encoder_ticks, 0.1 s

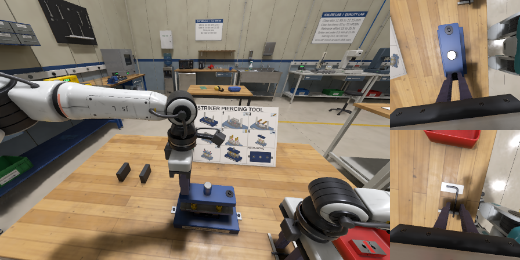R joints 93 60 -106 133 -99 79 -18, 322 -224 14, 0 0 -100, -100 -3 0, 30. L joints 111 24 -101 104 -72 84 169, 412 67 142, 0 0 -100, -100 -4 0, 18. Torso joints 386. Base. Camera 160 10 499, 86 9 -51, 11 -99 0
3103,2732,840,3565,926,2949,1845,30,3307,2326,896,3227,1226,3000,3966,18,386,0,0,2048

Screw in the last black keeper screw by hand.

3103,2732,840,3565,926,2949,1845,30,3306,2326,898,3227,1225,3001,3949,0,386,0,0,2048
